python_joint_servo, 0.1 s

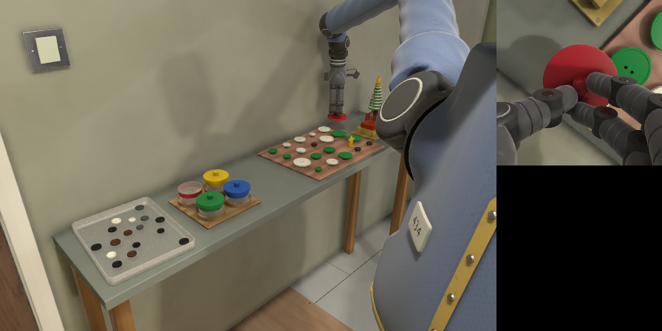R joints 37 123 -89 67 -55 40 -31, -11 -1152 93, -1 -1 -100, 19 98 -1, 0, tips 0 -13 176, 15 16 178, -15 2 175. Torso joints 553. Base. Camera 387 376 612, -2 -90 -44, -100 4 -3
arm.servo_j([0.653, 2.149, -1.554, 1.174, -0.958, 0.693, -0.548])
arm.gripper.move(0.000)
arm.move_thumb(0.000, -0.013, 0.176)
arm.move_index(0.015, 0.016, 0.178)
arm.move_middle(-0.015, 0.002, 0.175)
torso.move(0.553)
base.move(0.000, 0.000, 0.000)

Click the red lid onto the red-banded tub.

arm.servo_j([0.657, 2.192, -1.477, 1.309, -0.988, 0.630, -0.471])
arm.move_thumb(0.000, -0.005, 0.172)
arm.move_index(0.015, 0.005, 0.174)
